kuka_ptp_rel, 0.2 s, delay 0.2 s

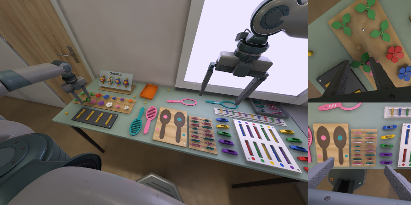R joints 116 31 -96 112 -66 89 -101, 511 -108 296, 0 0 -100, 0 -100 0, 128. L joints 80 90 -92 91 90 -78 74, 434 697 46, 0 0 -100, 96 -29 0, 49. Torso joints 677. Base. Camera 128 32 593, 63 25 -74, 36 -93 0

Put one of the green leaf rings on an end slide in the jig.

L: PTP_REL {A1 -1.00, A2 0.06, A3 0.86, A4 7.73, A5 -1.37, A6 -0.53, A7 -0.46}
L: GRIP(47.2)
